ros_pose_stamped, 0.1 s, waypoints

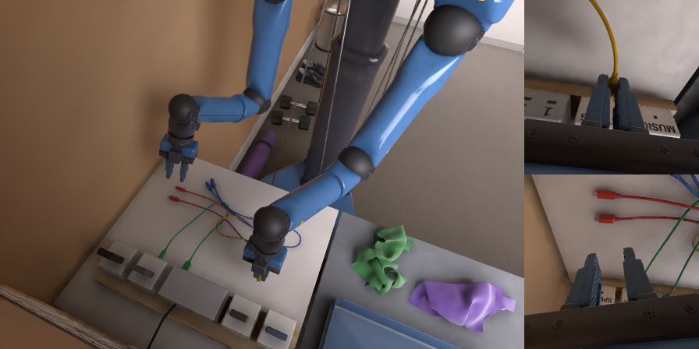R 493 -295 884, 34 -6 -94, -34 92 -18, 30. L 604 63 837, 16 2 -99, -13 99 0, 11. Base. Camera 841 174 1656, -51 -27 -82, -50 86 3
right_pose: {position: {x: 0.4930, y: -0.2951, z: 0.8839}, orientation: {x: -0.184, y: 0.967, z: -0.064, w: 0.162}}
right_gripper: {position: 0.0299}
left_pose: {position: {x: 0.6038, y: 0.0627, z: 0.8368}, orientation: {x: -0.064, y: 0.994, z: 0.005, w: 0.083}}
left_gripper: {position: 0.0110}
base: {forward: 0.0000, left: 0.0000, turn_left: 0.000}

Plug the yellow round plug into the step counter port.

right_pose: {position: {x: 0.4936, y: -0.2949, z: 0.8837}, orientation: {x: -0.178, y: 0.968, z: -0.063, w: 0.163}}
left_pose: {position: {x: 0.6245, y: 0.0619, z: 0.8285}, orientation: {x: -0.067, y: 0.994, z: 0.006, w: 0.083}}
left_gripper: {position: 0.0000}
base: {forward: 0.0006, left: 0.0000, turn_left: 0.001}
